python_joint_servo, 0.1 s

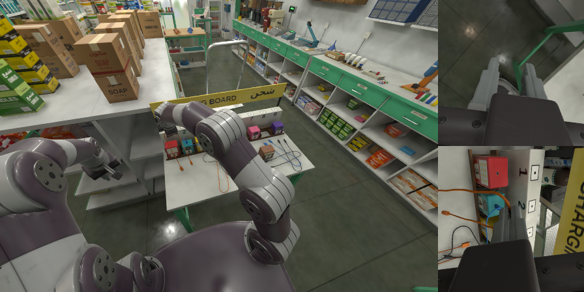R joints -28 24 22 68 -17 32 -64, 599 61 294, 57 13 -81, 79 19 58, 2. L joints 15 0 36 93 -11 34 27, 461 323 233, 26 18 -95, 56 -83 -1, 31. Torso joints 701. Base. Camera 19 -21 775, 64 -19 -74, -29 -96 0
right.servo_j([-0.492, 0.423, 0.376, 1.190, -0.291, 0.564, -1.115])
right.gripper.move(0.002)
left.servo_j([0.265, 0.000, 0.631, 1.625, -0.198, 0.588, 0.474])
left.gripper.move(0.031)
torso.move(0.701)
base.move(0.000, 0.000, 0.000)

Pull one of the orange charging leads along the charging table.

right.servo_j([-0.499, 0.453, 0.370, 1.165, -0.303, 0.591, -1.072])
right.gripper.move(0.000)
left.servo_j([0.265, 0.000, 0.631, 1.626, -0.196, 0.589, 0.472])
